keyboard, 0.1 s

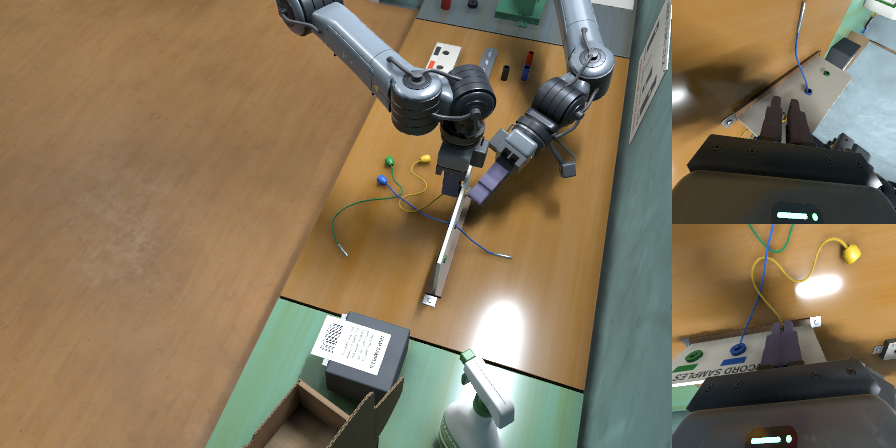R 178 827 713, 0 100 0, 35 0 94, 3. L 224 836 699, -66 52 -55, -20 -82 -53, 12. Camera 888, -2 79 61, 100 3 0

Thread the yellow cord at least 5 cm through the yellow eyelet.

R> x3 L> x11
